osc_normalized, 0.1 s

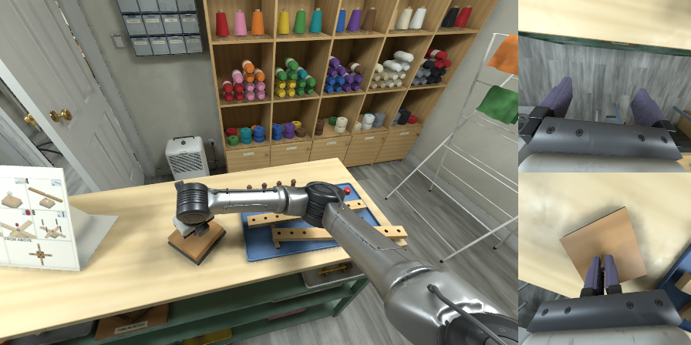R 590 -185 936, 33 -2 -94, -5 -100 0, 7. L 596 270 1106, 21 -19 -96, -64 -77 1, 94. Base. Camera 217 -61 1470, 50 -54 -67, -73 -68 0

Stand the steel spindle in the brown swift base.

[0.000, 0.000, -0.004, 0.000, 0.000, 0.000, 1.00, 0.000, 0.000, 0.000, 0.000, 0.000, 0.000, -1.00, 0.000, 0.000, 0.000]
